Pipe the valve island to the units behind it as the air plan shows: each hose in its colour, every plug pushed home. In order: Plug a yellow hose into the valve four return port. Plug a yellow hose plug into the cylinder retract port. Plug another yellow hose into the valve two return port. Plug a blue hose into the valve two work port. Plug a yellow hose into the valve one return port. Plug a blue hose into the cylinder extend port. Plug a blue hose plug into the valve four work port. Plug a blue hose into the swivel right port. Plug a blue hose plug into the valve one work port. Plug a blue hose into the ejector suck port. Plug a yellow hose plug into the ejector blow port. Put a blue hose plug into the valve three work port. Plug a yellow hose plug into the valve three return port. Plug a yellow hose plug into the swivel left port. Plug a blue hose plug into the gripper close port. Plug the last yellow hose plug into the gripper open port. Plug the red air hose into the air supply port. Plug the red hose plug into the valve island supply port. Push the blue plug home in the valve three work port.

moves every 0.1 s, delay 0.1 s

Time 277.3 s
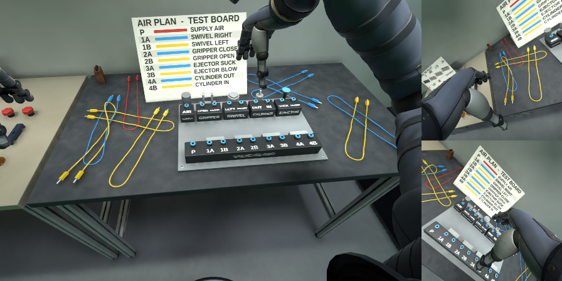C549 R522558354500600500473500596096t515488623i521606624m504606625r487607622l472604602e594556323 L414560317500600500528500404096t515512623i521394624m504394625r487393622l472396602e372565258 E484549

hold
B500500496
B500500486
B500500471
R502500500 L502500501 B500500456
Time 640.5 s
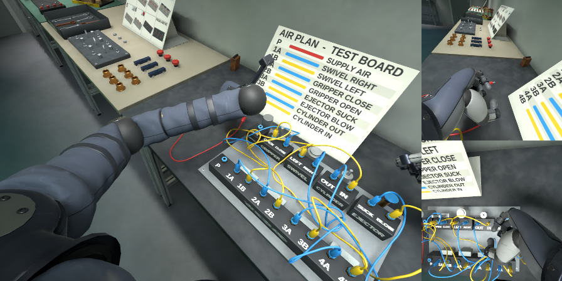C549 R592586310424563516565571527007t517532607i518563607m507544574r490540566l478539560e634562221 L525607393539573556581501442013t517473606i517433608m507456574r490460566l479461559e451590334 E526549

L504526487487488507500
L502527492492493504500
L500523496496497502500
L499516498499499501500
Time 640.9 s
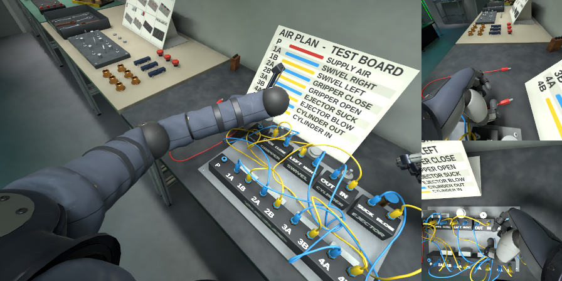C549 R592585310424563516564571527007t517532607i518563607m507544574r490540566l478539560e634562221 L526618387522586546591500458013t517473606i517433608m507456574r490460566l479461559e464592331 E526549

L500508500
L500503500
hold
hold
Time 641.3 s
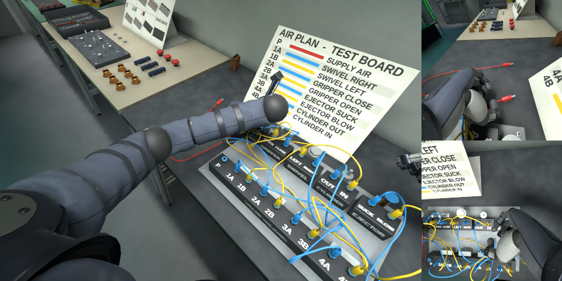C549 R592585310424563516564571527007t517532607i518563607m507544574r490540566l478539560e634562221 L526623386521587546591500459013t517473606i517433608m507456574r490460566l479461559e465594330 E526549

L502504505
L505508510
L508511513
L508513514500501500500e510496500
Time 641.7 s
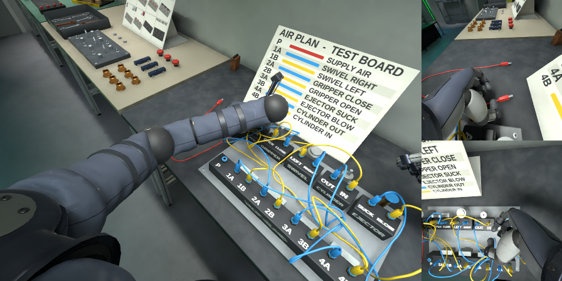C549 R592585310424563516565571527007t517532607i518563607m507544574r490540566l478539560e634562221 L528625389521587546591500459013t517473606i517433608m507456574r490460566l479461559e466594330 E526549

L507514512e509497500
L505514510
L503514505
L501512501
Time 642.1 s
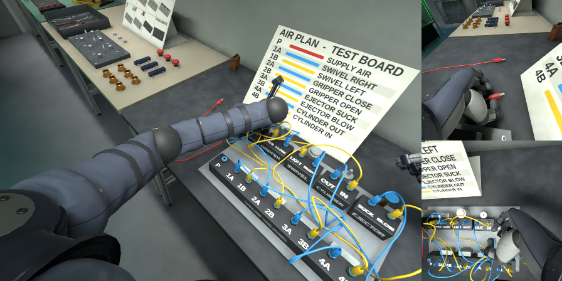C549 R592585310424563516565571527007t517532607i518563607m507544574r490540566l478539560e634562221 L531631394521587545591500458013t517473606i517433608m507456574r490460566l479461559e470593329 E526549

L499510500
L499507500
hold
L500501500
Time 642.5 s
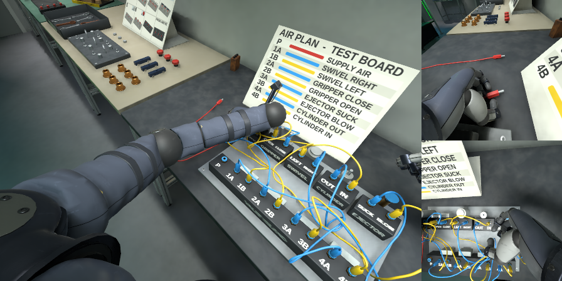C549 R592585310424563516564571527007t517532607i518563607m507544574r490540566l478539560e634562221 L531635394521586545591500458013t518473606i517433608m507456574r490460566l479461559e471595328 E526549

hold
L500501500
Lt500496500i500504500
Lt500495500
Li501505500
Li501505500
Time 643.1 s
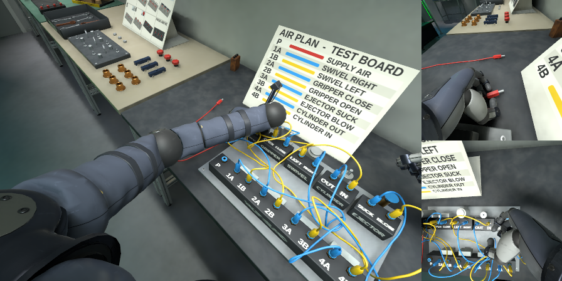C549 R592585310424563516564571527007t517532607i518563607m507544574r490540566l478539560e634562221 L531635394521587545591500458008t518469606i518437607m507456574r490460566l479461559e471595328 E526549

hold
Lt499499500i500505500
Lt499498500i500505500
L500499500t500501500i499500500
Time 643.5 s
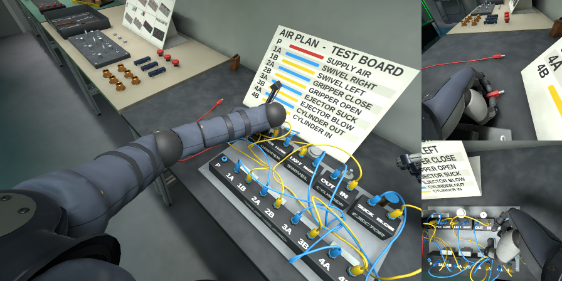C549 R592585310424563516564571527007t517532607i518563607m507544574r490540566l478539560e634562221 L531635394521587545591500458003t518468606i518442608m507456574r490460566l479461559e471595328 E526549

L500497500t500493497i501507497m500500499r500500499l500500499
L500494500t502486493i503513492m500500497r500500497l500500497
L500490500t502486493l501500497
L500485500499503500500t501491496i502508496m500500497r500500497
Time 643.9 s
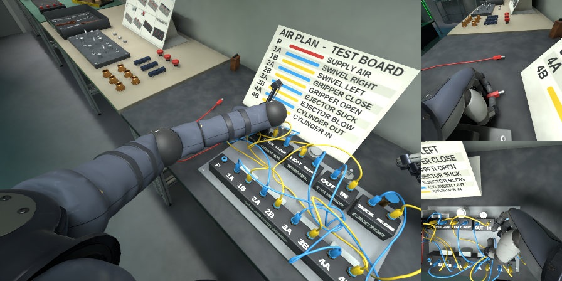C549 R592585310424563516564571527007t517532607i518563607m507544574r490540566l478539560e634562221 L531633394521587545591500458001t518466606i518443607m507456572r490460564l479461558e471594328 E526549

L500480500498506501500t500492496m500500497r500500497l501499497
L500471500496510502500m500500497
L501463500495514503500m500500497r500500497e487481513
L501456500494519505500m500500497r500499497l500500498
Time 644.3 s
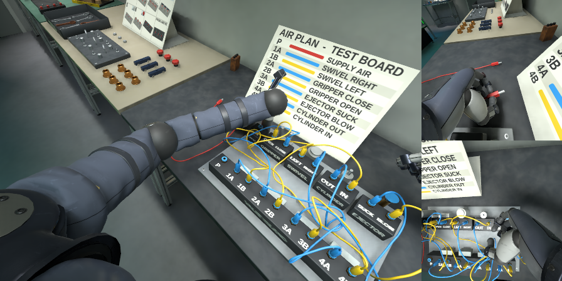C549 R592585310424563516564571527007t517532607i518563607m507544574r490540566l478539560e634562221 L531623394524589539585500448001t518466607i520443608m507456568r490460561l479460554e468592331 E526549

L501454499492523507500
L502461499491526508500t501492495m500500497r500499498l500499498
L503470499492528509500
L503478498493529510500
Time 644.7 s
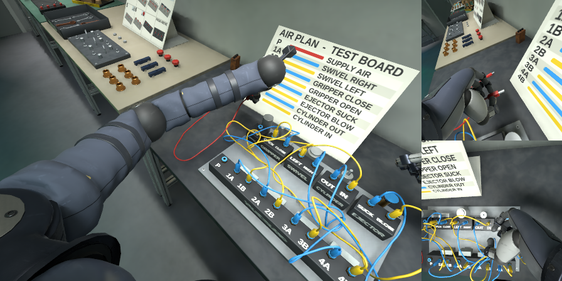C549 R592586310424563516564571527007t517532607i518563607m507544574r490540566l478539560e634562221 L532606393525595520562500422001t518466606i520444608m507456565r490459558l479460552e462582337 E526549

L503481497494529511500i500507496m500499498r499499499l500499499e490482507
L503484497496528511500e492481507
L504486497497528511500
L504488497498528512500t501493496r500499499
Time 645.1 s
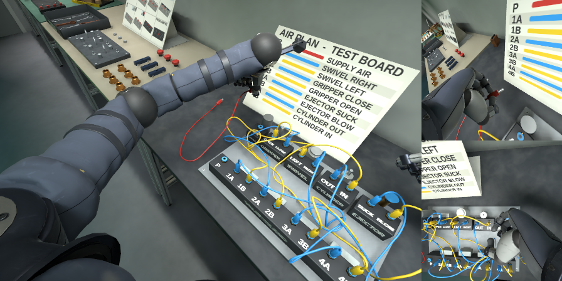C549 R592585310424563516564571527007t517532607i518563607m507544574r490540566l478539560e634562221 L533599391513599504524500403001t518466606i519444608m507455563r490458557l478458551e458574340 E526549

L504490496499528512500
L504491496500528512500
L504491495501529512500
L504492495503529512500
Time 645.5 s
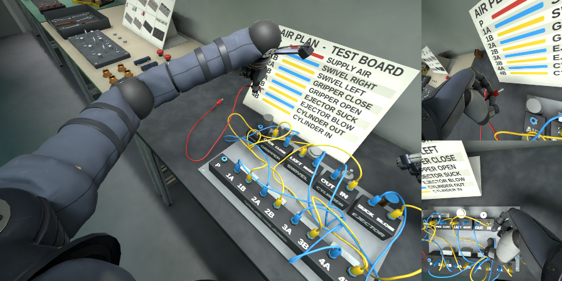C549 R592585310424563516564571527007t517532607i518563607m507544574r490540566l478539560e634562221 L534594389496600501482500402001t518466606i519444608m507455563r490458556l478458551e457569341 E526549

L504493494505528511500
L504493494506528510500e492491502
L503493493506528510500
L503494493507528510500t501492496i502508495r500499500
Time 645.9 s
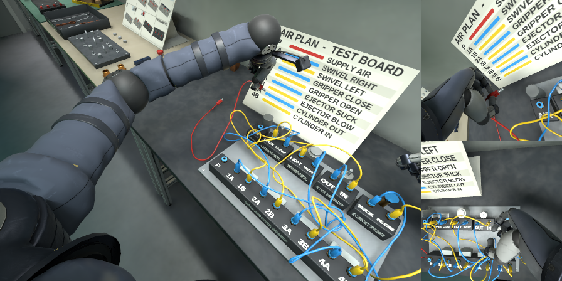C549 R592585310424563516564571527007t517532607i518563607m507544574r490540566l478539560e634562221 L535591387482597513443500418001t518466606i519444608m507455563r490458556l478458551e455565342 E526549

L503495493509528508500i502507496
L503496492509529507500
L502496492510528506500i501508495
L502496492511528505500t500493496i500507495
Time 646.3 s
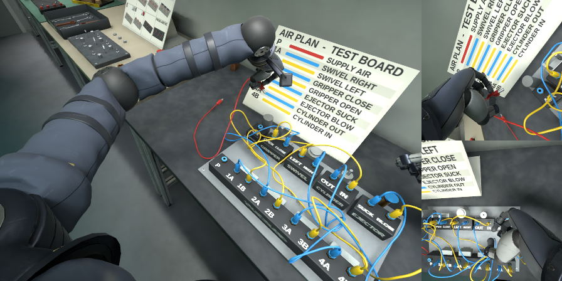C549 R592586310424563516564571527007t517532607i518563607m507544574r490540566l478539560e634562221 L537589385480592534414500449001t518466606i520444608m507455563r490457556l478458551e450563342 E526549

L501497492511528504500t501491495i501509494
L501497492511528503500t500492496i501508495e477498498
L501497492512528502500t501490495i502510494
L501498492512529500500t501488494i502511493
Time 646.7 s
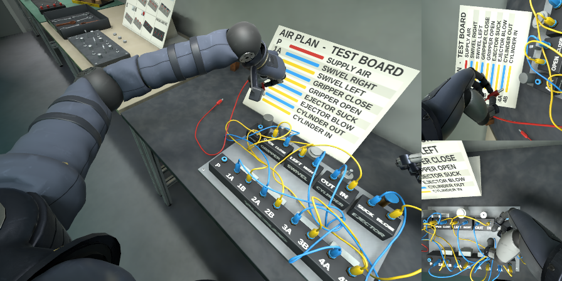C549 R592586310424563516564571527007t517532607i518563607m507544574r490540566l478539560e634562221 L538587382494583556401500489001t518466606i519444607m507455563r490457556l478458551e442563342 E526549

L500499492512529499500t502486493i503513492
L500500492512528498500t502484491i503514490
L501501492511528496500t502483490i503516489
L501502493511529495500
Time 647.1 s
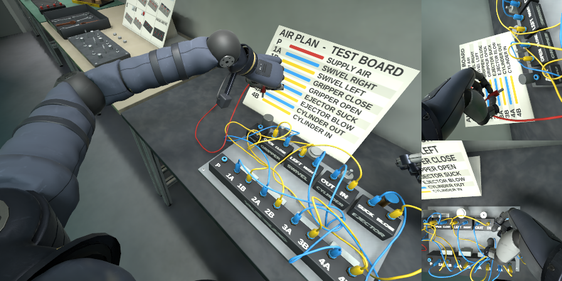C549 R592585310424563516564571527007t517532607i518563607m507544574r490540566l478539560e634562221 L539586379522571567405500531001t518466606i519444607m507455563r490457556l478458551e432565340 E526549

L501503494511529494500
L501505494510528493500
L501508494509528492500
L501511494508528491500
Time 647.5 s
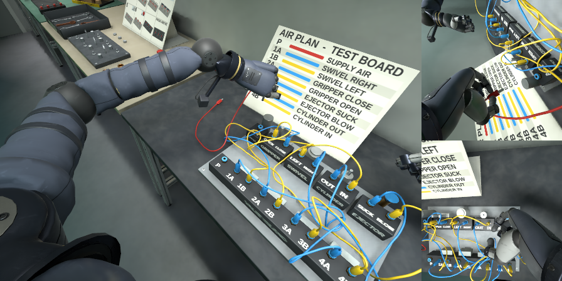C549 R592585310424563516564571527007t517532607i518563607m507544574r490540566l478539560e634562221 L541587376555558560426500567001t519466606i519444607m507455563r490457556l478458551e426569337 E526549

L502516494508528491500
L502526495506523492500
L502534496504517493500
L502535497502511496500t501484491i502514491r500500499
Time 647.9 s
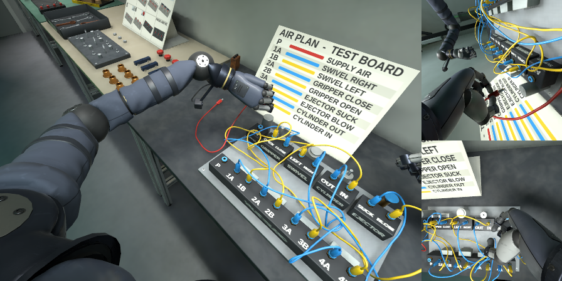C549 R592585310424563516565571527007t517532607i518563607m507544574r490540566l478539560e634562221 L543596373580544541455500589001t519466606i519444607m507455563r490457556l478458551e429581334 E526549

L502531498501506498500t501489494i502510494m500499499e508514495
L501523499501502499500t500493496i500507496l500500499e504508497
L500516499501501500500i499507496
L500508499
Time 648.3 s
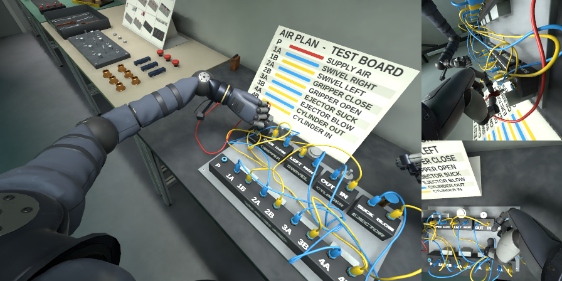C549 R592586310424563516564571527007t517532607i518563607m507544574r490540566l478539560e634562221 L543608372584541535462500592002t518466606i520444608m507454562r490457556l478458550e433589332 E526549

L500502500m500501501
L500500500500500500500
hold
L500500500501500499500
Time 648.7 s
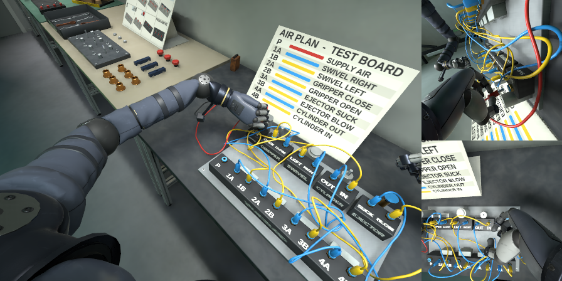C549 R592586310424563516564571527007t517532607i518563607m507544574r490540566l478539560e634562221 L543609372585541534462500593001t518466606i519444608m507455563r490457555l478458550e433590331 E526549

L500502500504500496500
L501505500507500494500
L500506500505500495500
L500505500
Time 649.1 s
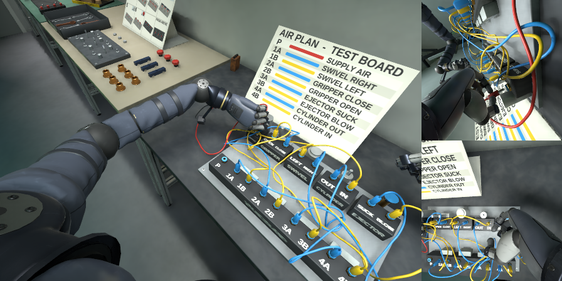C549 R592586310424563516564571527007t517532607i518563607m507544574r490540566l478539560e634562221 L544610372587533537462496593001t518466606i519444608m507455563r490457555l478458550e432592330 E526549

L499505499
L499505499
L498504499
L497503498
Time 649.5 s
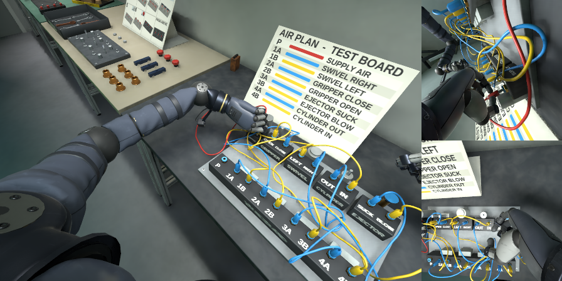C549 R592586310424563516564571527007t517532607i518563607m507544574r490540566l478539560e634562221 L543612372587532537462496593001t518466606i519444608m507455563r490457555l478458550e432594329 E526549

L497504499499500504500t502492496i502508495l500500501
L499505499497500507500t502490495i502510494
L499506500496500509500t502488493i502512492
L499507501496500509500t503486492i503513491
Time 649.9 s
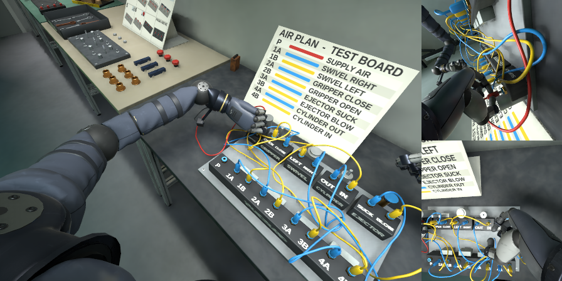C549 R592586310424563516564571527007t517532607i518563607m507544574r490540566l478539560e634562221 L543614371585538536462496593001t517466606i519444608m507455563r490457555l478458551e432593330 E526549

L498509501497500508500t503485491i503515489
L498511501498500506500t503481489i501519487
L499510500i504518488
L498511501499500502500
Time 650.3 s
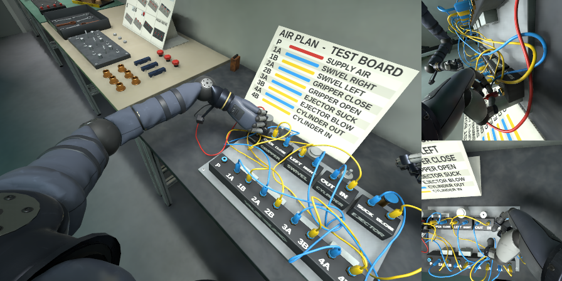C549 R592586310424563516565571527007t517532607i518563607m507544574r490540566l478539560e634562221 L543615372581547535463496593001t516466606i518443608m507455563r490457555l478458551e434590332 E526549

L498511501
hold
hold
hold
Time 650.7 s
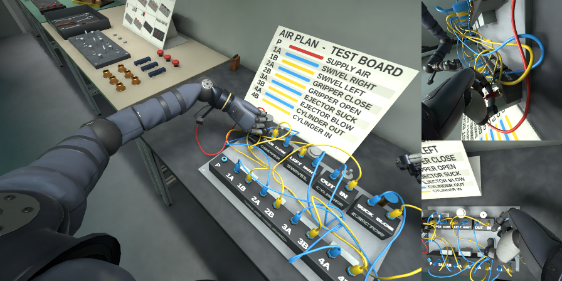C549 R592586310424563516564571527007t517532607i518563607m507544574r490540566l478539560e634562221 L543616372581547534463496593001t516465606i518443608m507455563r490457555l478458551e434590332 E526549

L499504501
L499500501
L499499501
L499497501e497495502
hold
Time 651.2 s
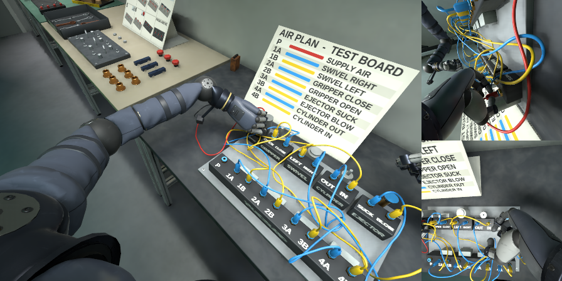C549 R592586310424563516564571527007t517532607i518563607m507544574r490540566l478539560e634562221 L543616371581548534463496593001t516465606i519443608m507455563r490457555l478458551e434590332 E526549

hold
hold
L499500500
hold
hold
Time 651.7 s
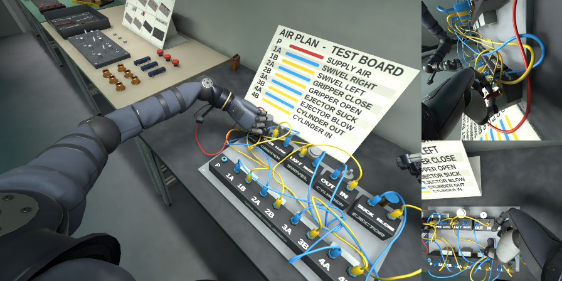C549 R592585310424563516564571527007t517532607i518563607m507544574r490540566l478539560e634562221 L543616372581548534463496593001t516465607i519443608m507455563r490457555l478458551e434589332 E526549

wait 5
Li504518488
Lt502488494i502511492m500500503r500501502l501500501
L500500500t501498499i500499497m500502507r500502506l501502506
Lt501506500i499491499m500501507r500504507
Lt501508501i499490500r500501507l500501504
Lt501509502m500500502l500500502
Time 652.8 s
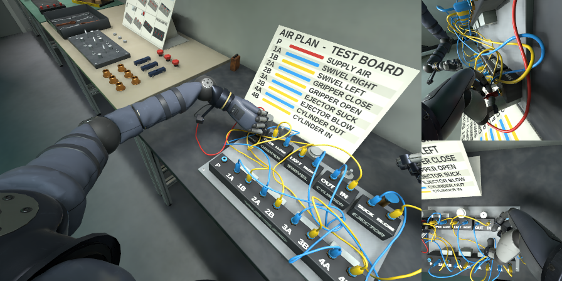C549 R592585310424563516564571527007t517532607i518563607m507544574r490540566l478539560e634562221 L543616372581548534463496593002t517466606i518440607m507457569r490460561l478460556e434589332 E526549

Lt500504500m499500504r500499503l500500502
Lt500501499i500499500
L498498499t500499499i500501500
L493492497i500501500l501500501
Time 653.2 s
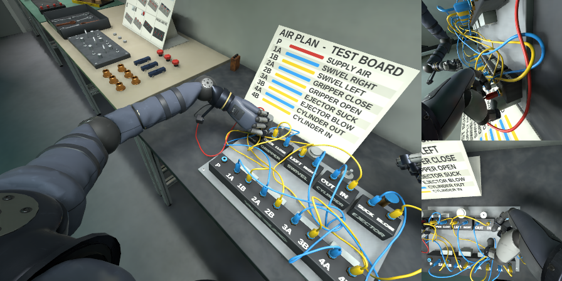C549 R592585310424563516564571527007t517532607i518563607m507544574r490540566l478539560e634562221 L543616372581548534463496593014t517474607i517433608m506457573r490460565l478460558e434589332 E526549

L486485495500498501500
L481476494499495502500
L481467493498490504500l500501501
L486460496496481506500
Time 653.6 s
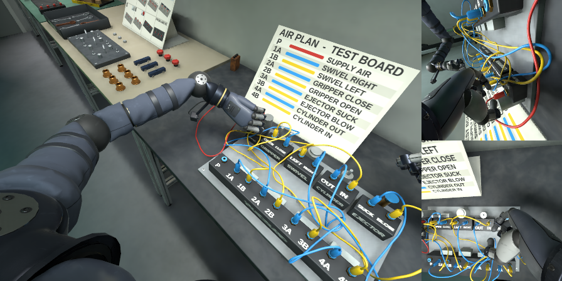C549 R592585310424563516564571527007t517532607i518563607m507544574r490540566l478539560e634562221 L537610370579549537460496591013t517473607i517433608m506457574r490459566l479460559e427586331 E526549

L492458500495475508500e479461506
L496464503493472508500
L496474506491470507500
L496484509490470507500
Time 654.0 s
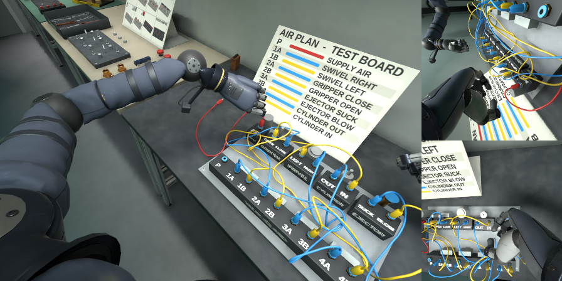C549 R592585310424563516564571527007t517532607i518563607m507544574r490540566l478539560e634562221 L532593370557560556432496573013t517473607i517433608m506457574r490460566l479461560e418571334 E526549

L495489511490470506500
L495494512489470505500
L495497512489470503500
L495500513489470502500
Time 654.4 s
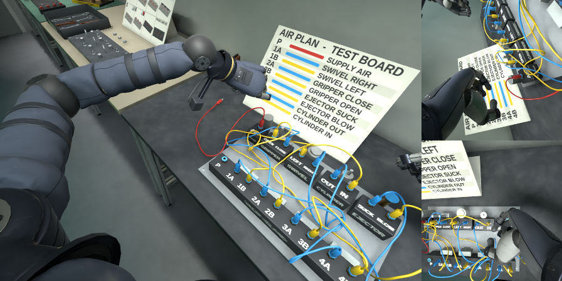C549 R592585310424563516564571527007t517532607i518563607m507544574r490540566l478539560e634562221 L529589375523573564407497538013t517473607i517433608m506457574r490460566l479461560e421564336 E526549

L494501514488469501500
L493502515488470500500
L493503516489470499500
L493504515489470498500
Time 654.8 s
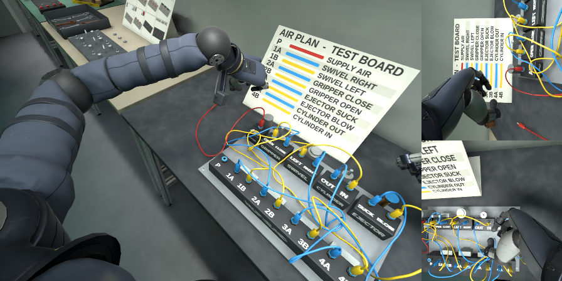C549 R592585310424563516565571527007t517532607i518563607m507544574r490540566l478539560e634562221 L525590381495584554400498494013t517473607i517433608m506457574r490460566l479461560e428563339 E526549

L493504515489470496500
L492503515490470495500
L491503515490470494500
L491504515491471493500e509498502
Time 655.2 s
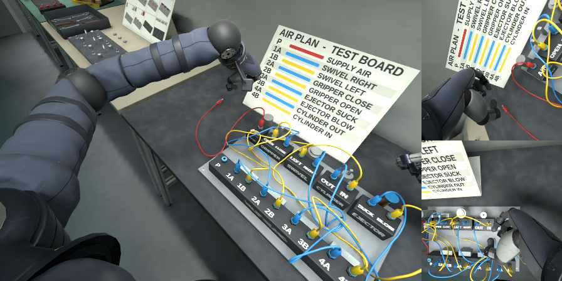C549 R592585310424563516565571527007t517532607i518563607m507544574r490540566l478539560e634562221 L521592387479592534413498451013t517473607i517433608m506457574r490460566l479461560e434563340 E526549

L491505515492471492500
L491503515493471492500
L490504515494470491500
L490504515495470490500
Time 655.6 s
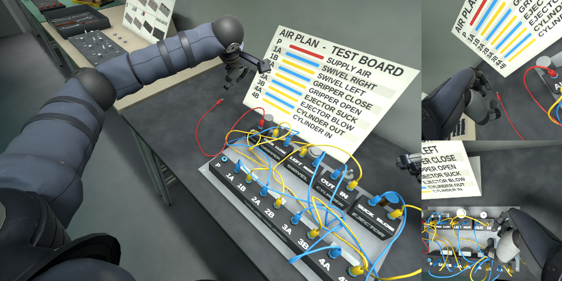C549 R592585310424563516565571527007t517532607i518563607m507544574r490540566l478539560e634562221 L517594393481597512441498419013t517473607i517433608m506457574r490460566l479461560e438563341 E526549

L490504514496471489500
L489504513498471489500
L489504513499470489500
L490506512500470489500
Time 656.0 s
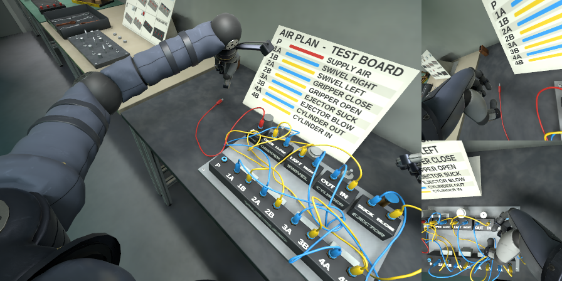C549 R592585310424563516564571527007t517532607i518563607m507544574r490540566l478539560e634562221 L513595398494600500482499402013t517473607i517433608m506457574r490460566l479461560e440566341 E526549

L490507512501471489500e501505499
L489510512503471489500e500505499
L488512512504470489500
L489517511505471489500
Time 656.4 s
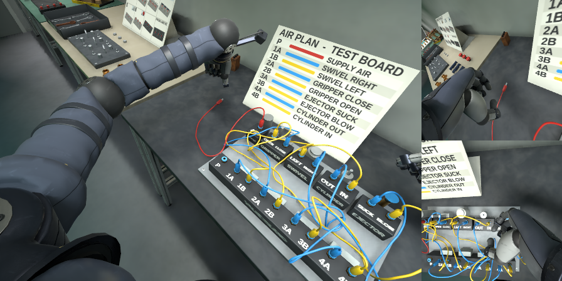C549 R592585310424563516564571527007t517532607i518563607m507544574r490540566l478539560e634562221 L509598404511599503526500403013t517473607i517433608m506457574r490460566l479461560e441569341 E526549

L490521511506472490500
L490528510506474492500
L490533508506477494500
L492534507505481495500
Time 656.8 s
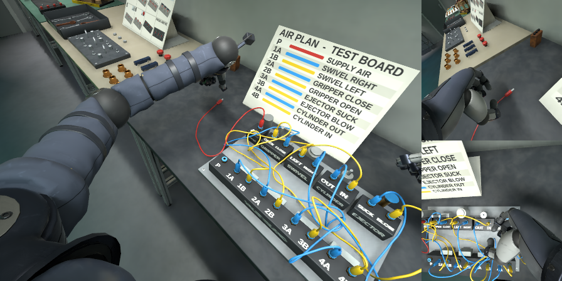C549 R592585310424563516564571527007t517532607i518563607m507544574r490540566l478539560e634562221 L505608409522596517563500422013t517473607i517433608m506457574r490460566l479461560e442575339 E526549

L493530505504485496500
L495522503504490497500
L497515502503493498500
hold
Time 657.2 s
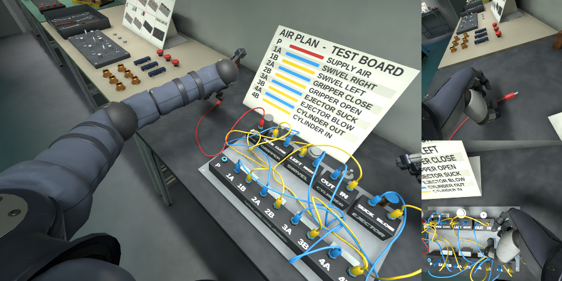C549 R592585310424563516564571527007t517532607i518563607m507544574r490540566l478539560e634562221 L502620412522593529579500439013t517473607i517433608m506457574r490460566l479461560e445582337 E526549

L500501500
hold
L500500500
L501501501
L504504505500501500500e505497502
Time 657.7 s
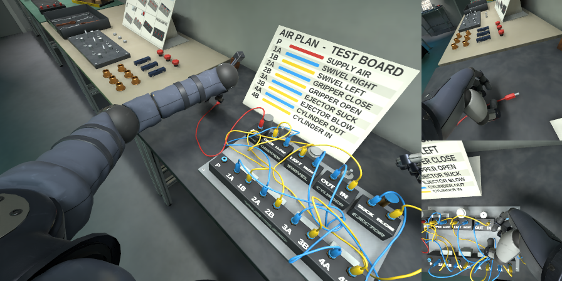C549 R592585310424563516564571527007t517532607i518563607m507544574r490540566l478539560e634562221 L502622412522593530581500441013t517473607i517433608m506457574r490460566l479461560e445583336 E526549

L507508509
L510512512500502500500
L511515514500503500500
L509516512
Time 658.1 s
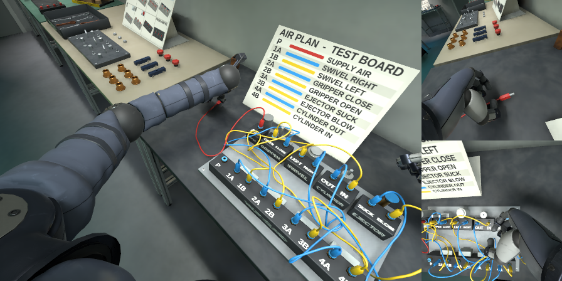C549 R592585310424563516565571527007t517532607i518563607m507544574r490540566l478539560e634562221 L505625416523593530580500440013t517473607i517433608m506457574r490460566l479461560e450583337 E526549

L507516508500502500500
L503515504
L501513502
L500510500
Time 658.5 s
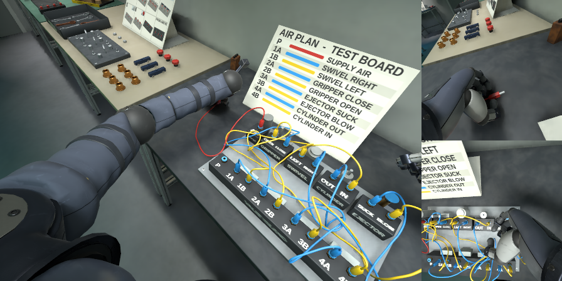C549 R592585310424563516564571527007t517532607i518563607m507544574r490540566l478539560e634562221 L508632420523593529578500437013t517473607i517433608m506457574r490460566l479461560e455584336 E526549

L500507499
L500503500
hold
hold
